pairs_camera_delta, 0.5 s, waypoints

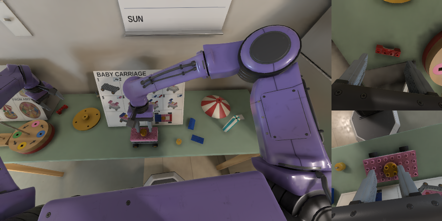R -96 81 540, 1 73 68, -100 1 0, 44. L -629 -44 678, -11 51 85, -42 75 -50, 76. Base. Camera 617, 0 -55 -83

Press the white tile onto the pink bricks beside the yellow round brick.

R: position x=+177 y=-56 z=+42 rotation rx=+4.4 ry=-1.1 rz=-1.4 | L: position x=+0 y=+0 z=+0 | base forward=+0 left=+0 turn_left=+0.0
